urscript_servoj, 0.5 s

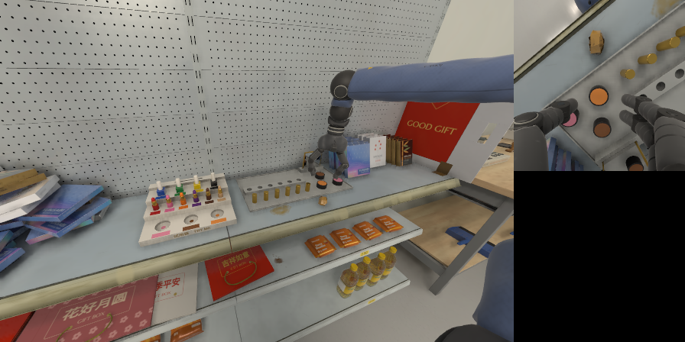R joints 146 58 -140 104 -82 26 75, 687 -531 84, 3 3 -100, 63 77 4, 72, tips 0 -48 177, 15 47 178, -15 46 178. Torso joints 528. Base. Head -18 28. Camera 142 -36 452, 84 -27 -47, -31 -95 0
servoj([2.5471, 1.0162, -2.4504, 1.8117, -1.4292, 0.4473, 1.3073])
rq_move(134)
set_thumb([0.000, -0.048, 0.177])
set_index([0.015, 0.047, 0.178])
set_middle([-0.015, 0.046, 0.178])
set_torso([0.528])
set_base([0.000, 0.000, 0.0000])
set_head([-0.3157, 0.4873])

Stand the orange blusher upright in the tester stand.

servoj([2.5376, 1.0236, -2.4497, 1.8205, -1.4208, 0.4301, 1.3157])
rq_move(137)
set_thumb([0.000, -0.044, 0.177])
set_index([0.015, 0.043, 0.178])
set_middle([-0.015, 0.042, 0.178])
